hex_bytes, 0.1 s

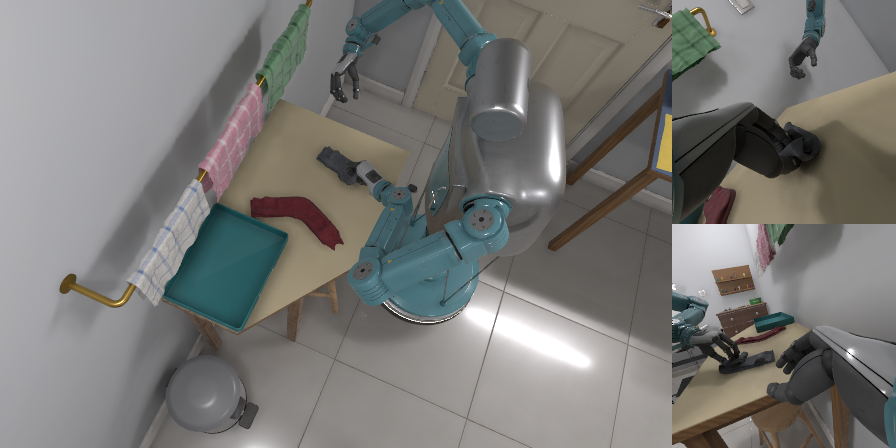R 172 1334 1032, 32 55 -77, -87 -16 -47, 26, tips 15 26 124, 21 67 125, 4 67 125. L 197 1390 775, -30 89 35, 57 46 -68, 15, tips 16 -31 124, 21 -60 126, 4 -62 125. Base. Camera 2213, 9 91 40, 100 -10 0

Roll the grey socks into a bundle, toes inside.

800800800800800800B9B8008008008008008008008008008027F88098987FF7FEEF07F47E780180081280180081A800800800800
